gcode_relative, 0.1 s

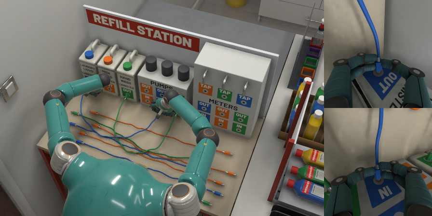R 621 110 44, 24 40 -89, -2 91 40, 8, tips 0 -14 130, 12 9 131, -12 13 131. L 626 531 47, 23 65 -73, 9 73 68, 7, tips 0 14 130, 12 -9 130, -12 -12 131. Base. Camera -535 -464 1623, 58 28 -77, 40 -92 -3

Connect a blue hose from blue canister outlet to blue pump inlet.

T1 G91 G1 X2.6 Y0.0 Z0.2 A0.0 B0.0 C0.0 S0.0
T2 G91 G1 X2.9 Y0.4 Z-0.3 A0.0 B0.0 C0.0 S0.0
